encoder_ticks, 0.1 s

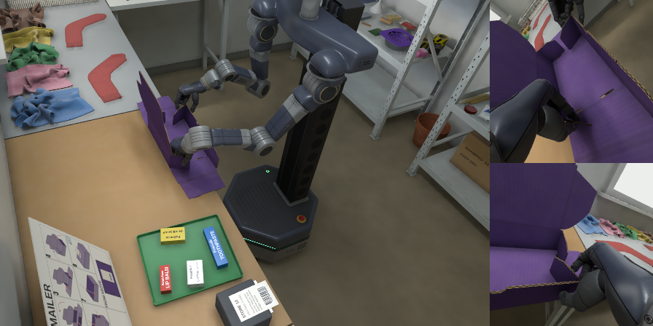R joints 5 -1 -28 125 -27 -75 49, 452 -132 64, 37 17 -91, 85 -45 27, 19, tips 14 18 124, 16 59 123, 6 44 72, -10 40 64, -21 39 57. L joints -7 43 15 73 29 -109 -80, 539 113 42, 9 -1 -100, -9 100 -1, 0, tips 7 -34 123, 19 -39 121, 6 -45 63, -10 -43 55, -22 -42 51. Torso joints 533. Base. Camera 883 1059 1087, -38 -59 -72, -89 45 10
2107,2033,1731,3470,1735,1197,2607,19,14,18,124,16,59,123,6,44,72,-10,40,64,-21,39,57,1973,2541,2219,2882,2380,813,1136,0,7,-34,123,19,-39,121,6,-45,63,-10,-43,55,-22,-42,51,533,0,0,2048

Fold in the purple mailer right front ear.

2110,2085,1736,3455,1805,1147,2523,0,17,41,119,18,48,119,6,44,69,-10,40,61,-20,39,55,1975,2543,2216,2840,2372,821,1133,0,18,-67,110,23,-17,106,6,-45,63,-10,-43,56,-21,-41,52,532,0,0,2048
